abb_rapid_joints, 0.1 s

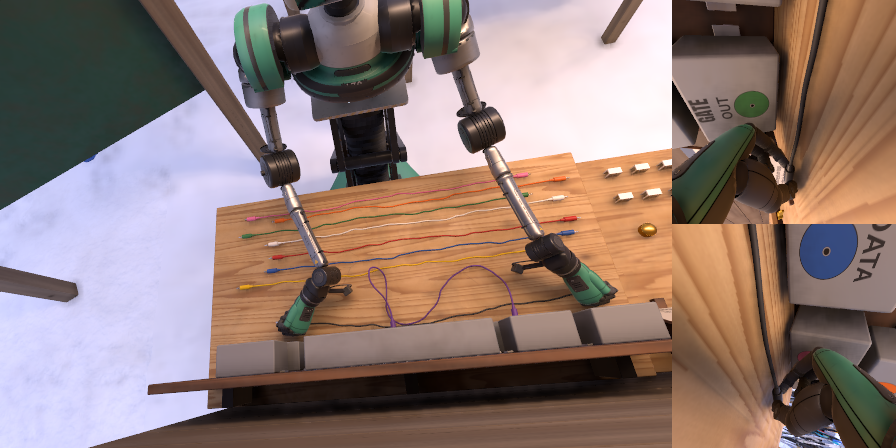R joints 42 7 -31 55 -38 -73 21, 626 -298 14, -9 -79 -61, 99 -12 1, 1, tips 15 35 123, 16 60 124, 6 43 72, -10 40 64, -21 39 58. L joints 41 16 5 47 -41 -42 -2, 627 540 11, -7 78 -62, -100 -9 -1, 8, tips 14 -30 124, 15 -64 125, 6 -43 74, -10 -41 66, -21 -39 59. Torso joints 291. Base. Camera 750 26 1021, -37 -14 -92, 8 98 -18
T_ROB_R: MoveAbsJ [41.7,7.0,-30.6,54.6,-38.3,-73.3,20.7], vmax, fine, tool0;
T_ROB_R: g_MoveTo 1.2;
T_ROB_R: Set_thumb [15.3,35.4,122.6];
T_ROB_R: Set_index [15.8,60.1,124.1];
T_ROB_R: Set_middle [6.5,43.3,72.0];
T_ROB_R: Set_ring [-9.9,40.4,63.9];
T_ROB_R: Set_little [-21.5,39.5,57.8];
T_ROB_L: MoveAbsJ [40.8,15.6,5.3,46.6,-41.2,-42.2,-1.9], vmax, fine, tool0;
T_ROB_L: g_MoveTo 8.3;
T_ROB_L: Set_thumb [14.2,-30.4,124.2];
T_ROB_L: Set_index [15.1,-63.9,124.9];
T_ROB_L: Set_middle [6.4,-43.4,74.1];
T_ROB_L: Set_ring [-9.8,-40.5,66.1];
T_ROB_L: Set_little [-21.0,-39.1,59.4];
Set_torso [290.5];
Set_base [0.0,0.0,0.0];

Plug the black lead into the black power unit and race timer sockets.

T_ROB_R: MoveAbsJ [42.0,6.6,-30.7,53.3,-38.4,-72.7,21.4], vmax, fine, tool0;
T_ROB_R: g_MoveTo 0.0;
T_ROB_R: Set_thumb [16.3,43.5,120.6];
T_ROB_R: Set_index [16.8,51.1,121.1];
T_ROB_R: Set_middle [6.5,43.2,69.7];
T_ROB_R: Set_ring [-9.9,40.4,60.9];
T_ROB_R: Set_little [-21.1,39.4,55.4];
T_ROB_L: MoveAbsJ [41.9,15.7,5.0,44.4,-41.8,-41.4,-0.9], vmax, fine, tool0;
T_ROB_L: g_MoveTo 4.0;
T_ROB_L: Set_thumb [14.8,-35.5,125.0];
T_ROB_L: Set_index [14.7,-65.2,125.1];
T_ROB_L: Set_middle [6.5,-43.4,74.4];
T_ROB_L: Set_ring [-9.6,-40.6,66.4];
T_ROB_L: Set_little [-20.7,-39.1,59.2];
Set_base [-0.1,0.0,0.0];
